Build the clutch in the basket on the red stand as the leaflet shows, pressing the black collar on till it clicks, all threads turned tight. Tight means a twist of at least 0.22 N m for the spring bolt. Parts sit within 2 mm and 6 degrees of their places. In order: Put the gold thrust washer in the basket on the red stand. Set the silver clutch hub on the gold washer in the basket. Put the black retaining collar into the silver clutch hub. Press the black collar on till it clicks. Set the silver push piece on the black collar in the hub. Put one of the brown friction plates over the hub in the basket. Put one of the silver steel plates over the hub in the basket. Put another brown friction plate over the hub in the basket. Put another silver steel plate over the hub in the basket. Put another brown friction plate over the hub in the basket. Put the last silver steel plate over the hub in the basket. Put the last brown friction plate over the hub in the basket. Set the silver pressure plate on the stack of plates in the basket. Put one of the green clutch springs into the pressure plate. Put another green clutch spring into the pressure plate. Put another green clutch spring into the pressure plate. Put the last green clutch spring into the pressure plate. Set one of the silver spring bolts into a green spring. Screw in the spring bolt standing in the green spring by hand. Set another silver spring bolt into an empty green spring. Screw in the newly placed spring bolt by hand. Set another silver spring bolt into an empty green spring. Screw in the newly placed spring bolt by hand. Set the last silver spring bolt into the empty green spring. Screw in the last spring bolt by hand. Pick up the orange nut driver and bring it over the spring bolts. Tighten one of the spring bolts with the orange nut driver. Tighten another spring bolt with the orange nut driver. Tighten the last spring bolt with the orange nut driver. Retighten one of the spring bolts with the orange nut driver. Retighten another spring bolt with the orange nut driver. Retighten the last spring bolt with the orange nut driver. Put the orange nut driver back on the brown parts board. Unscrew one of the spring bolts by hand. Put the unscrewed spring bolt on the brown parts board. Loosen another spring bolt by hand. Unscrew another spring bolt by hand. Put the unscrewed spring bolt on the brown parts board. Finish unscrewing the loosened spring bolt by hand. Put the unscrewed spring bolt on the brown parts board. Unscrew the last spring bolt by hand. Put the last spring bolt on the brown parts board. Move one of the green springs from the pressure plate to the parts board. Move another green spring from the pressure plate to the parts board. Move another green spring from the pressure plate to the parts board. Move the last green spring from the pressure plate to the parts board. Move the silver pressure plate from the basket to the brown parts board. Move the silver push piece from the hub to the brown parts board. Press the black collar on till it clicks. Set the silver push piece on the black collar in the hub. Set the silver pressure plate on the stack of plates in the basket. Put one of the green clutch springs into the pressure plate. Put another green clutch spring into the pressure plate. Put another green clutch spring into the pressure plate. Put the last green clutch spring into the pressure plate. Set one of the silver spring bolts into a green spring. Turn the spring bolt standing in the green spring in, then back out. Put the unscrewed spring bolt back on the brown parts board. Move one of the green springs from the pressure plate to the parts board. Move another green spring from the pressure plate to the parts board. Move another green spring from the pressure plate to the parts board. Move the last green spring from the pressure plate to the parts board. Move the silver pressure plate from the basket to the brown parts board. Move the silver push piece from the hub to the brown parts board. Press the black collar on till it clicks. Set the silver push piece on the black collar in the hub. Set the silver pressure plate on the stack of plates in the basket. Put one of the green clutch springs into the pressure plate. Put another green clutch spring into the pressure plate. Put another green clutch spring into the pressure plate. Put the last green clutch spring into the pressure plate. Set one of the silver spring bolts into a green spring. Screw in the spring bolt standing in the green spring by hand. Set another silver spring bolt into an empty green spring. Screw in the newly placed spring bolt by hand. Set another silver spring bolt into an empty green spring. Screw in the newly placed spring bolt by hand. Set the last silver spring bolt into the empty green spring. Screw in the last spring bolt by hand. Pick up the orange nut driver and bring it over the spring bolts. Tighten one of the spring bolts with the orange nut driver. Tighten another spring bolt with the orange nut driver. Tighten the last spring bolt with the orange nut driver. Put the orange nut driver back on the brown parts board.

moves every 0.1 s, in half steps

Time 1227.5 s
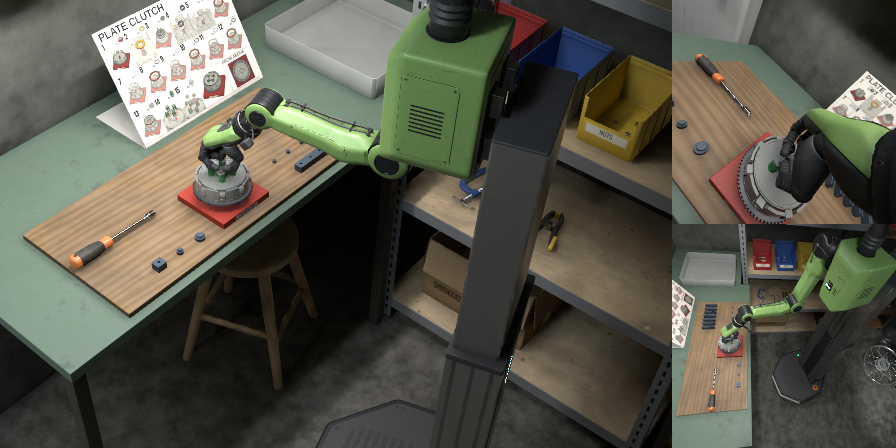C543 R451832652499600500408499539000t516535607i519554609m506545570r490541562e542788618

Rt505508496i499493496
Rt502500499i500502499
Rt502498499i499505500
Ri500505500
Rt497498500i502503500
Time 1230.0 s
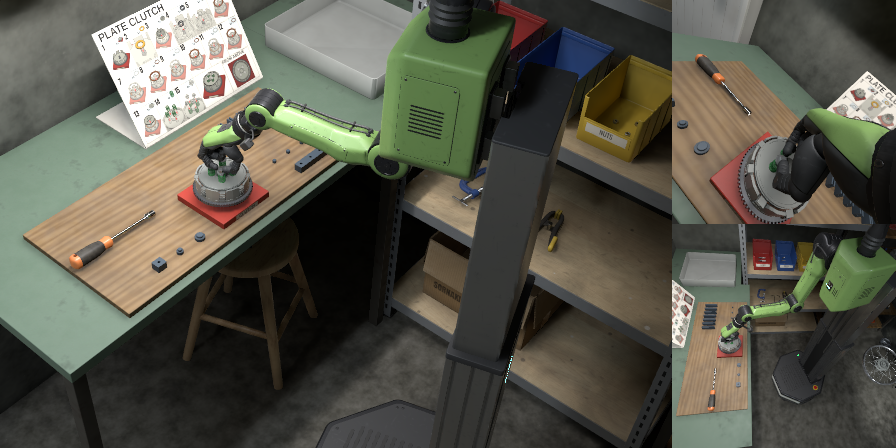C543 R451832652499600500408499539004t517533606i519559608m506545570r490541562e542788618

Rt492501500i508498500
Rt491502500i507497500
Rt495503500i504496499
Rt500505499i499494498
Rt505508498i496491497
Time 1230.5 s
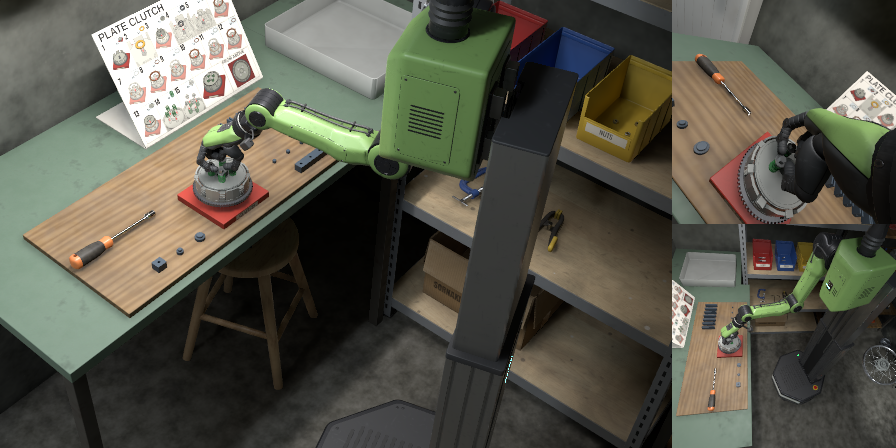C543 R451832652499600500408499539000t509537606i526553607m506545570r490541562e542788618

Rt506508498i495491497
Rt506505498
Rt507505498i496494496
Rt507505497
Ri495494495
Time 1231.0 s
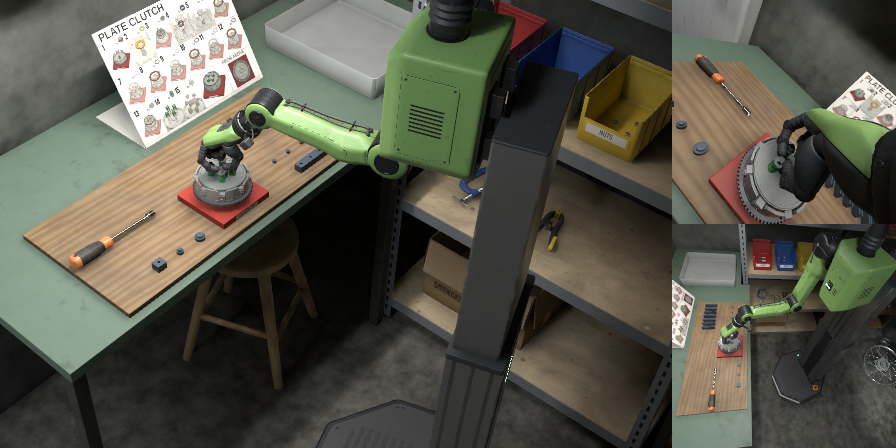C543 R450832652499600500408499539000t512536607i525553609m506545570r490541562e542788618

Rt507506496
Rt507507496i496494495
R500502500
Rt505508496i500494496
hold
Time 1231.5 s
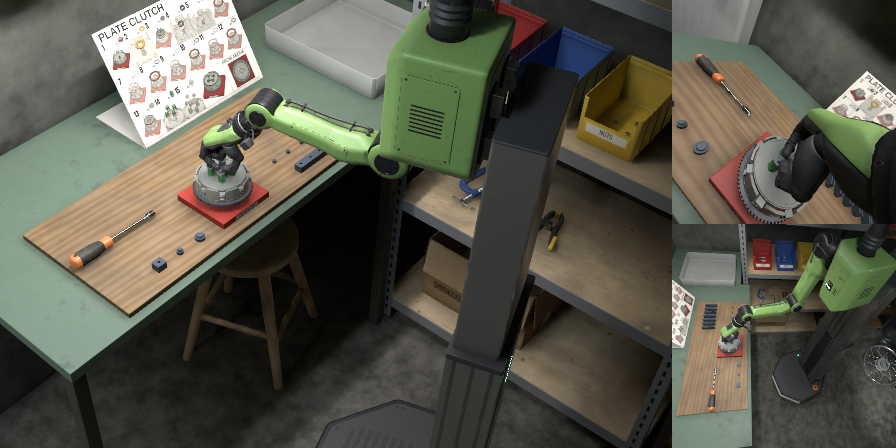C543 R451832652499600500408499539000t516535607i519554608m506545570r490541562e542788618

Rt502499499i500502500
Rt502498499i499505500
Rt501498499i500505500
Rt497499500i503503500
Rt493500500i507500500
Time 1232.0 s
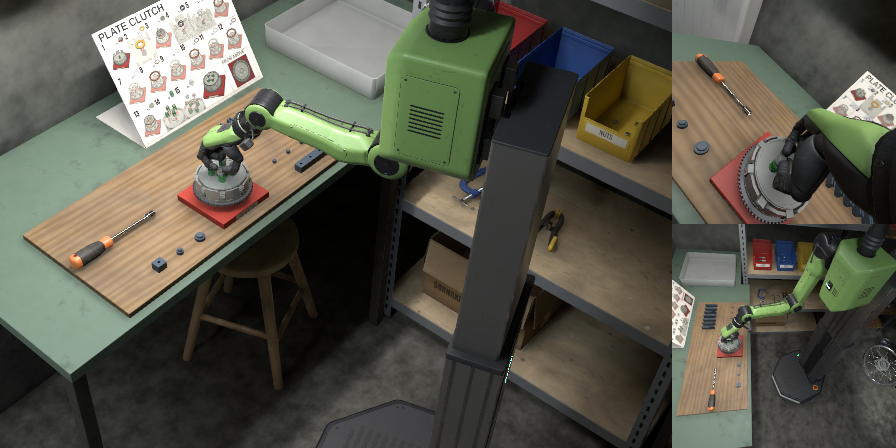C543 R451833652499600500408499539004t516533606i520559608m506545570r490541562e542788618

Rt490501501i508497500
Rt493502500i505496500
Rt498504500i501495499
Rt504507498i497493497
Rt506509497i495491496
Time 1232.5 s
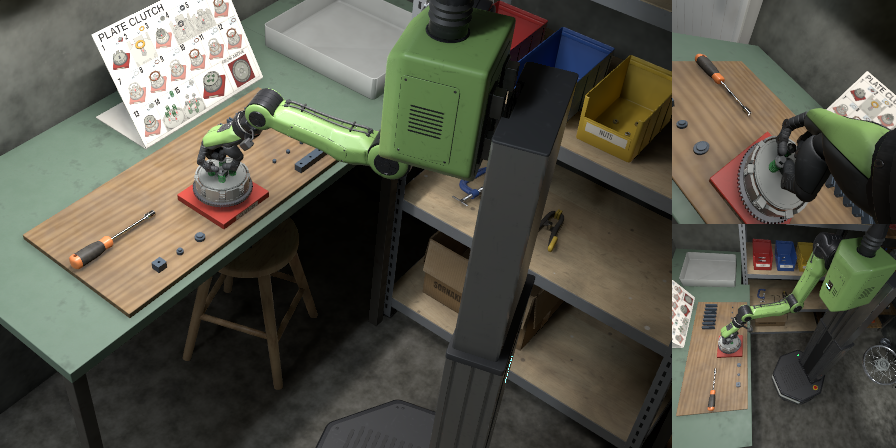C543 R451832652499600500408499539000t510537606i526553607m506545570r490541562e542788618

Rt506505498
Rt506505498
hold
Rt506506497i495494496
Rt507506497
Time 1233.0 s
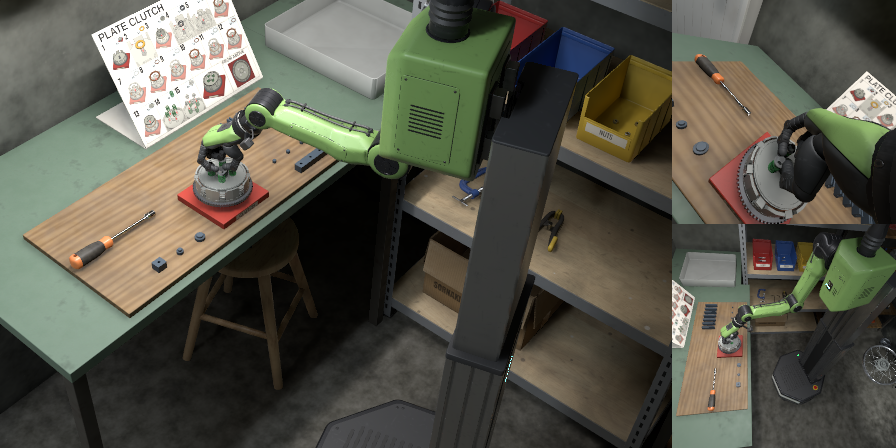C543 R450832652499600500408499539000t512536607i523554609m506545570r490541562e542788618

Rt508506496
Ri498493495
hold
Rt505508496
Rt502500499i499501499
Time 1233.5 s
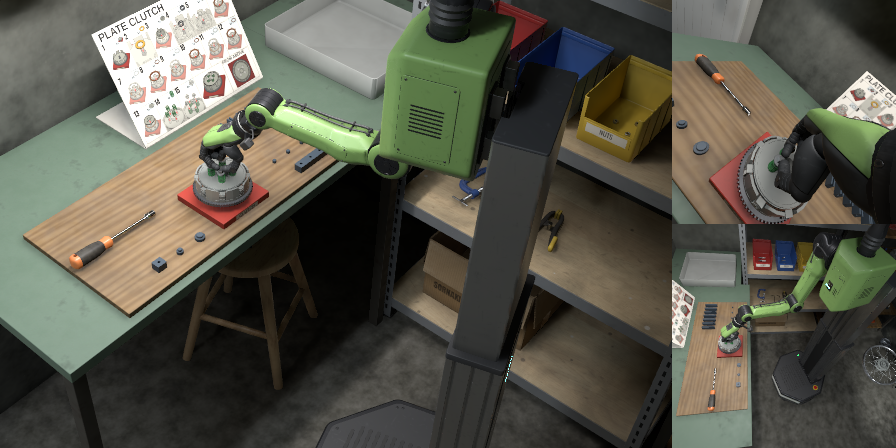C543 R451832652499600500408499539000t517534607i519554609m506545570r490541562e542788618

Rt502499499i499504499
Rt501498499i499505499
Rt499498500i502504500
Rt494499500i505501500
Rt491501500i508498500
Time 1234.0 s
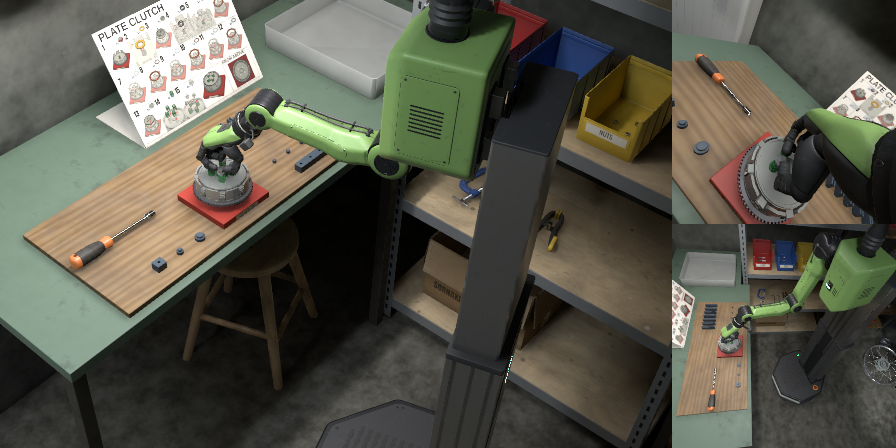C543 R451833652499600500408499539004t514532606i522559608m506545570r490541562e542788618

Rt491502500i507497500
Rt496503500i503495500
R500500500t502506499i498493499
Rt506508498i495491497
Rt507507499i495493497
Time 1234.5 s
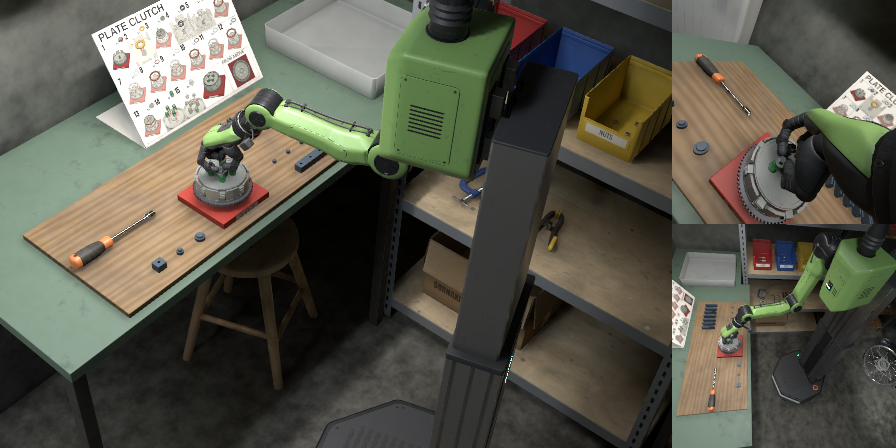C543 R450832652499600500408499539000t510537606i526552608m506545570r490541562e542788618

Rt506505498
Rt506505498
Rt506506497
Rt506506497i498494496
Rt507506496
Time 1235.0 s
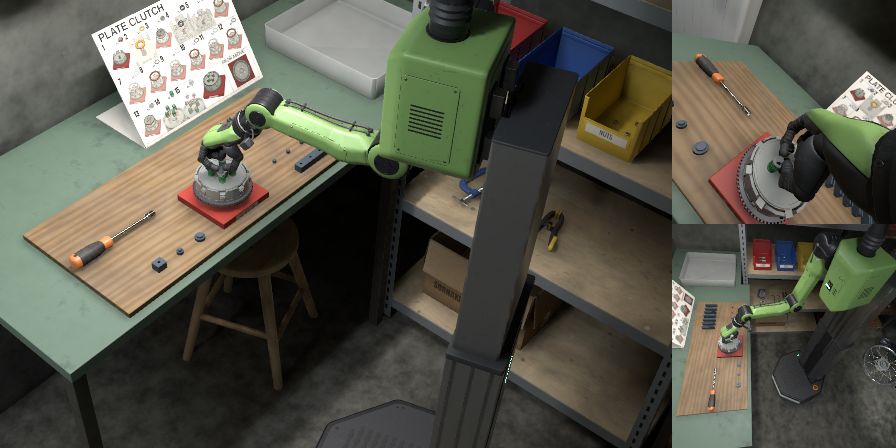C543 R451832652499600500408499539000t513536607i522553609m506545570r490541562e542788618

Ri498494496
Rt507506496
hold
Rt504498500i498501500
Rt504497500i498504500
